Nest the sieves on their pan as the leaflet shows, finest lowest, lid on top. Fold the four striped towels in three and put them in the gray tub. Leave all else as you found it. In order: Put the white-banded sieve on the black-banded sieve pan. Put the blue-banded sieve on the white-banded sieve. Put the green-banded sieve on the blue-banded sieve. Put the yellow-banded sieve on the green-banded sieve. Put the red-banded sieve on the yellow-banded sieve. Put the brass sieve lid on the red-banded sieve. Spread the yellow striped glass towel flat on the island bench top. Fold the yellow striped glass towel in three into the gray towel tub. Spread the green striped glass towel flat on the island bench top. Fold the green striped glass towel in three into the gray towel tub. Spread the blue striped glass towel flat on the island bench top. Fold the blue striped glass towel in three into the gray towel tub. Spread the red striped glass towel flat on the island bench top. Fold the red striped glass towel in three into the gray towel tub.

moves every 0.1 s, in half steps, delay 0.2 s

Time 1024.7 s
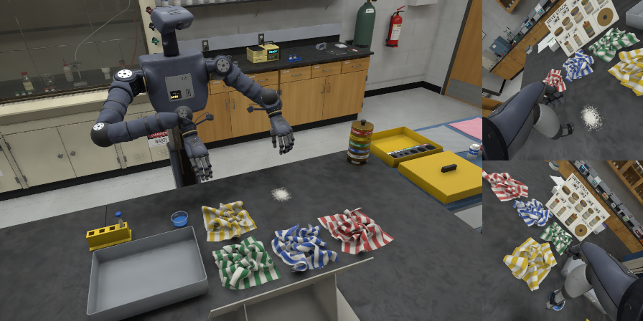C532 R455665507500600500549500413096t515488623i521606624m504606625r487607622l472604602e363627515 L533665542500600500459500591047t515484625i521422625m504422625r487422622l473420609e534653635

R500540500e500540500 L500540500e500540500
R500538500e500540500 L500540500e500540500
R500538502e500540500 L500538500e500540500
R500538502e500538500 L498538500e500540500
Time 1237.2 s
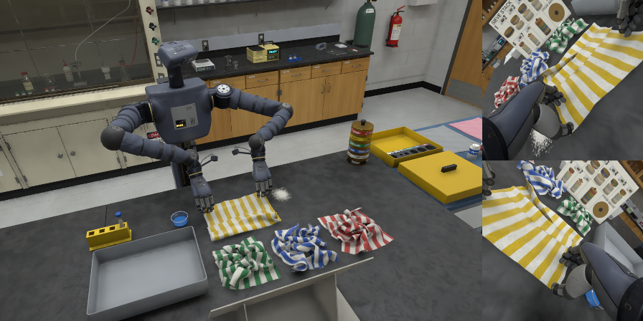C532 R453716511500600500545500411044t515517624i521576625m504577625r487577622l472579609e373628512 L510715533500600501485499599045t515483624i521423626m504423625r487422622l472421609e548659627

R500510502 L500510502
hold
hold
R500506500502500500500
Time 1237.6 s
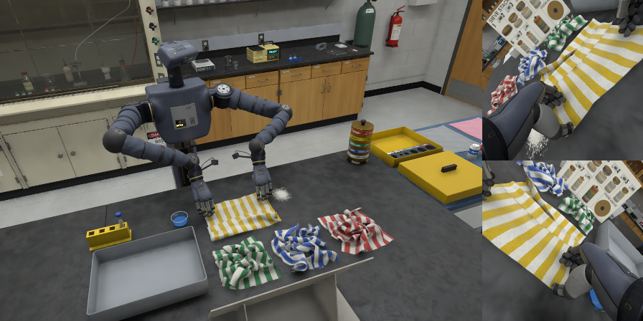C532 R453719510500600499545499411044t515517624i521576625m504576625r487577622l472579609e374631511 L510719533500600500485500599045t515483624i521422626m504423625r487422622l472421609e547661626

Rm500501500 Li500501499
hold
Rt500504500i500496500m500496500r500496500l500494500 Lt500496501i500505500m500504501r500504500l500506500
Rt500505500i500495500r500495500 Lt500495500r500505500
Rm500496500r500495500l500494500 Lm500505500r500505500l500506500
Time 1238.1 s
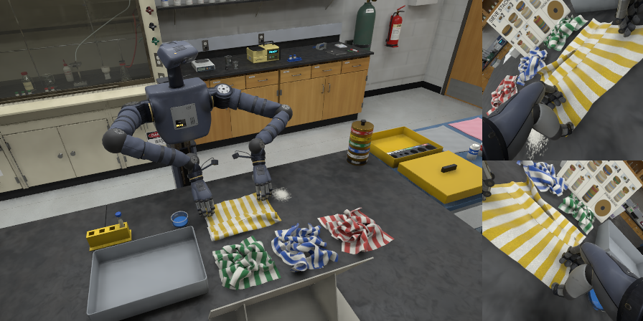C532 R453719510500600500545500411044t515517624i521576625m504576625r487577622l472579609e374631511 L510719533500600500485500599045t515483624i521424625m504423625r487423622l472421609e547661626

Rt500504500i500495500m500496500r500495500l500494500 L500506500t500495500i500505500m500505500r500505500l500506500
Rt500504500i500495500m500496500r500495500l500495500 Lt500496500i500505500m500505500r500505500l500505500
Rt500504500i500495500m500496500r500495500l500495500 Lt500496500i500505500m500505500r500505500l500505500
Rt500505500i500495500m500496500r500495500l500495500 Lt500495500i500505500m500505500r500505500l500505500
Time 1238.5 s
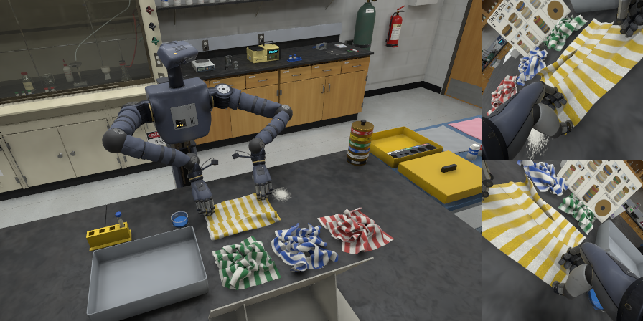C532 R454719510500600500545500411035t515521624i521571625m504571625r487570622l472570609e374631511 L510719533500600500485500599034t515478624i521429625m504429625r488429622l472430609e547661626

Rt500505500i500495500m500496500r500495500l500495500 Lt501495500i500505500m500505500r500505500l500505500
Rt500505500i500495500m500496500r500495500l501495500 Lt501495500i500505500m500505500r500505500l501505500
Rt500505500i500495500m500496501r500495500l501495500 Lt501495500i500505500m500505500r500505500l501505500
Rt500505500i500495500m500496501r500495500l500496500 Lt500495500i500505500m500505500r500505500l500505500
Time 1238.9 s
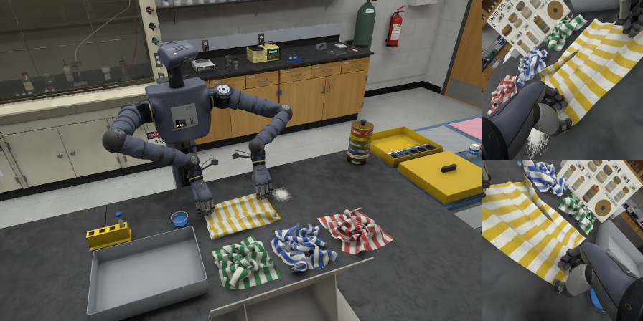C532 R454719510500600500545500411026t515525624i521565625m504566625r487564622l472564609e374631511 L510719533500600500485500599024t515474625i521435625m504435625r488435622l472436609e547661626

Rt500506500i500495500m500495500r500495500l500496500 Lt500495500i500505500m500505500r500505500l500504500
Rt500506500i500494500m500495500r500495500l500496500 Lt500494500i500505500m500505500r500505500l500504500
Rt500506500i500494500m500495500r500495500l500496500 Lt500494500i500505500m500505500r500505500l500504500
Rt501506500i500494500m500495500r500495500l500496500 Lt500493500i500505500m500505500r500505500l500504500
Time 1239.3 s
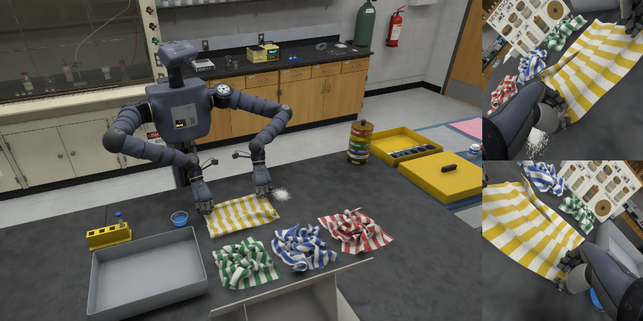C532 R454719510500600500545500411015t514530625i521559626m504560625r487558622l472559609e374631511 L510719533500600500485500599013t515469625i521441625m504441625r488442622l472442609e547661626

Rt501506500i500494500m500495500r500494500l500496500 Lt501493500i500506500m500505500r500505500l500505500
Rt501507500i500493499m500494500r500494500l500496500 Lt501492500i500506500m500505500r500505500l500505500
Rt500503499i500492498m500494500r501495500l500495500 Lt501491499i500507499m500506500r500505500l500505500
Rm500494500l500496500 Lt501496498i500507498m500506499r500505500
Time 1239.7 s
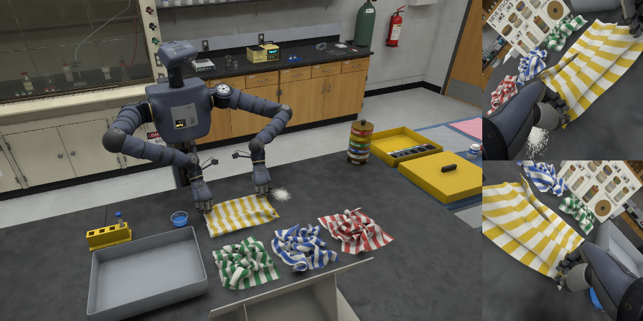C532 R453719510500600500545500411006t515534625i521554627m504555626r487551622l472554609e374631511 L510718533500600500485500599004t514465626i521446626m504446626r487448622l472447609e547661626

Ri499496499m500494499 Lt501490497i499506498m500503498
Rt501515496i499494497m500498498 Lt502481494i498509497m500504497
Rt502523493i499490496m500498497 Lt502472490i498512495m501506496
Rt503529490i498487495m501496497 Lt503471489i498514494
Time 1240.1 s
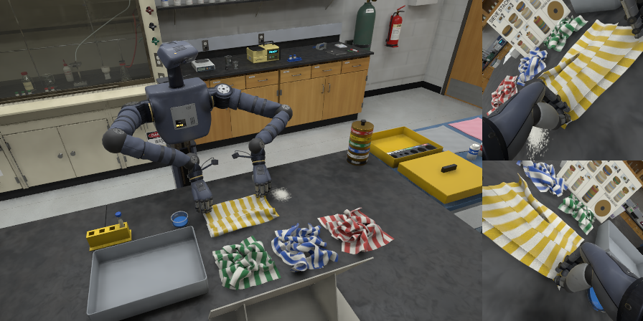C532 R454719510500600500545500411003t515532625i521551626m504549626r488547622l472549609e374631511 L510718532500600500485500599001t515465626i522450626m504448626r487453622l472451609e547661626

hold
hold
Rm500494497
hold
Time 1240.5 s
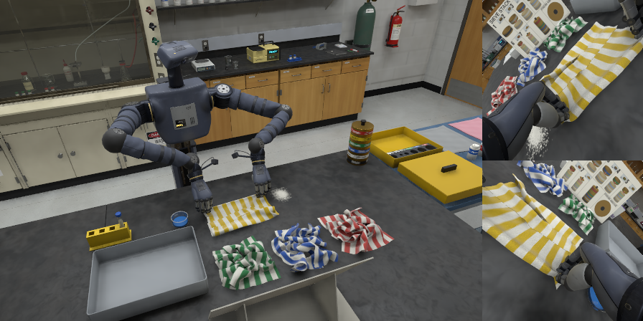C532 R454718510501600500545500411000t513537625i519551626m504552626r488547622l472549609e374631511 L509718532500600499485501599000t514460625i518448626m505449625r487453622l472451609e547661626

hold
L506508502
R496500498 L506500502
R494488498500500502500 L508488501
R494466498498500500500 L510466497500500498500
R496442498496500500500 L508444495496500498500e508472503
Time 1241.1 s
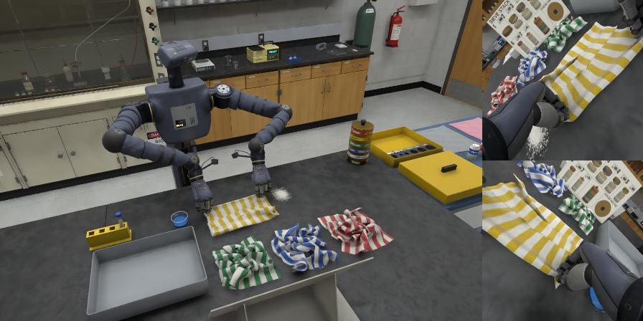C532 R454718510501600500545500411000t512537624i518552626m504552625r488547622l472549609e374631511 L509718532500600500485500599000t514460625i518448626m505449625r487453622l472451609e547661626

R497430492494502500500 L509432493496500498500
R499430488494502500500 L513430487496500498500
R501432480494500500500e487454509 L516432479496500498500
R504436472494500500500e487456509 L516436473494500498500
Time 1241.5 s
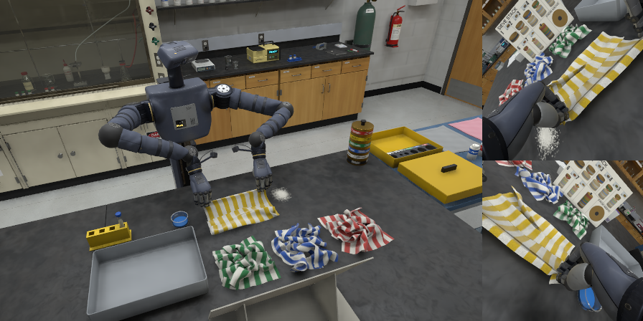C532 R454707509501600498545497411000t512537624i518551626m504552625r488547622l472549609e372624512 L510707531500600498485502599000t513460625i518448626m505449625r487453622l472451609e548656626

R504436470496500498500e483464509 L514436471494500498500
R504436470496500498500e485468509 L514436471494498498500
R504436470494500498500 L514434471494498498500
R506436470494500498500 L516434469494500498500
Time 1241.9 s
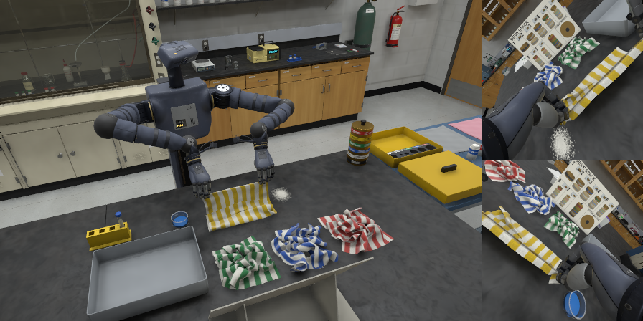C532 R455693504503600494545493411000t512537624i518551626m504552625r488547622l472549609e369616514 L513693525501600494486507599000t513460625i518448626m505449625r487453622l472451609e549652623

R506434470494502498500 L516436469494500498500
R506436470494502498500 L516436471494500500500
R506436470494500498500 L514436471494500500500
R504434470494500498500 L514434471494500498500
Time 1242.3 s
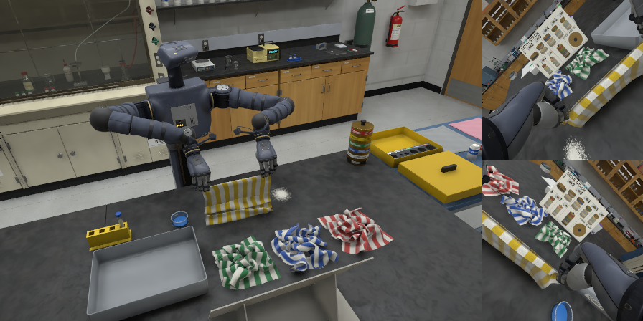C532 R457679498505599490545489411000t512537624i518551626m504552625r488547622l472549609e367609516 L515679518502599489486511598000t513460625i518448626m505449625r487453622l472451609e548647618

R504434470494500498500 L514436471494500498500e494474475
R506434470494500498500 L512436471494500498500e494468475
R508436471492502497500e499474512 L514434469494498498500
R508436471 L514434471494498498500
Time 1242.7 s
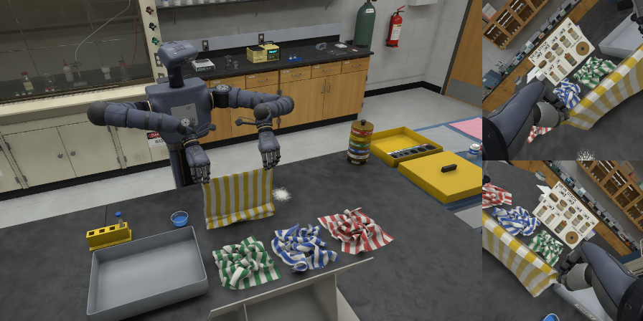C532 R459665492507599486545484412000t512537624i518552626m504552625r488547622l472549609e365605518 L517666511502599485486515598000t514460625i518448626m505449625r487453622l472451609e547643613

R506434468494500498500 L514434471492500497500m500507497
R506436468494500498500 L512438471494500500500
R506436466494500498500 L514438471494500500500
R508436467494500498500 L514436469494500498500
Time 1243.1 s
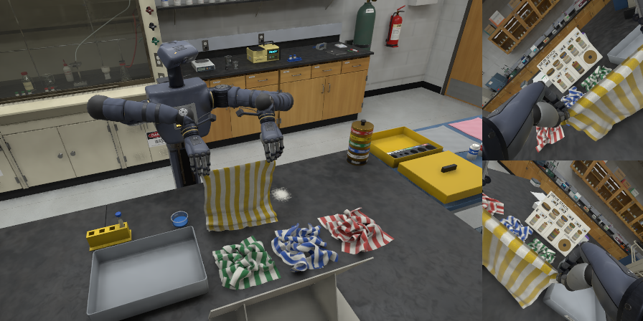C532 R462652485509598482544479413000t512538624i518552626m504552625r488547622l472549609e365600520 L520652504503598480486520597000t515459625i517447626m504449626r487453622l472451609e545637607

R510436467494500498500 L512436469492500497500
R508438469494500498500 L512436469
R508438471494500498500 L512438469494500500500
R508442471494500498500 L510444473494500500500
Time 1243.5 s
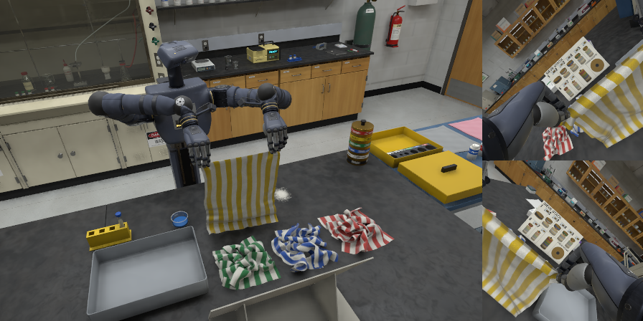C532 R464638478511597478544475414000t512537624i518551626m504552625r488547622l472549609e367597522 L522638496504597476486524596000t517459625i517447626m504450625r487453622l472451609e541631600

R506456478 L507458480494498498500
R503472488496500498500 L505472486
R500486494 L504488494498500500500
L500496500
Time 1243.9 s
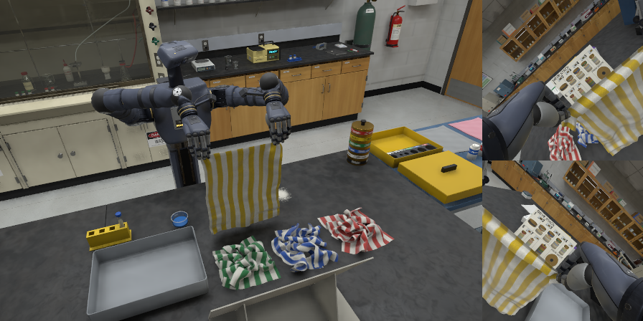C532 R466627471512596475544472414000t512537624i518551626m504552625r488547622l472549609e370595523 L524626490504596473486528595000t518458625i517447626m504451625r487453622l472451609e537626595

hold
hold
hold
hold
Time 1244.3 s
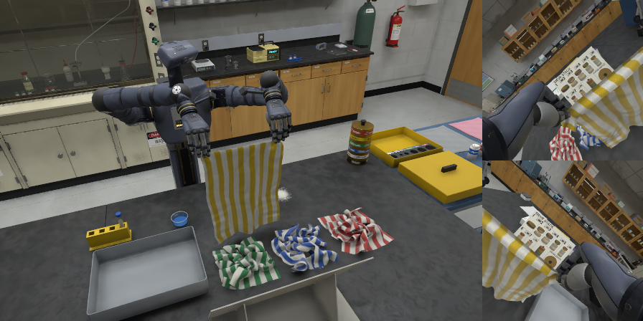C532 R466625471513596474543471415000t512538624i518551626m504552625r488547622l472549609e371595523 L524625489504596472486529595000t518458625i517447626m504451625r487453622l472451609e536625594

hold
hold
hold
hold
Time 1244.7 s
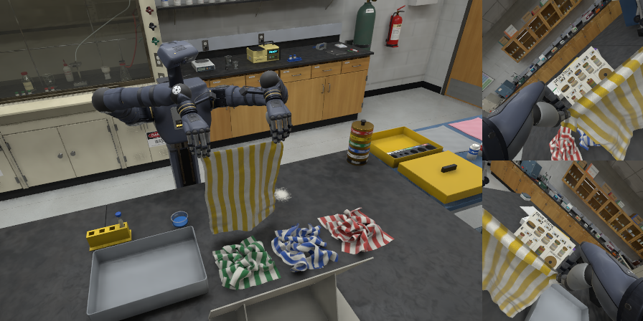C532 R466625471513596474543471415000t512537624i518551626m504552625r488547622l472549609e371595523 L524625489504596472486529595000t518458625i517447626m504451625r487453622l472451609e536625594

hold
hold
hold
hold
